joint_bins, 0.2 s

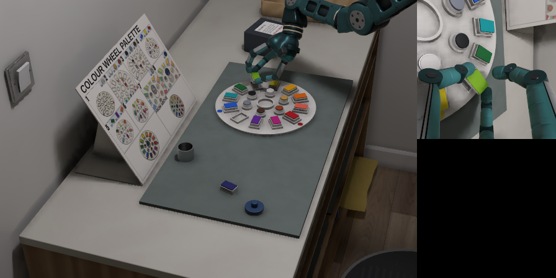R joints 33 37 49 33 -104 -17, 593 -148 67, 65 34 -67, 72 -54 43, 34, tips 0 -28 152, 16 9 149, -25 14 152. Torso joints 776. Base. Camera 104 1583 1121, 28 -76 -58, -94 -33 -3

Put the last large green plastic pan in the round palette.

128 128 123 126 133 126 33 128 128 128 128 128 128 128 128 128 128 128 128 128
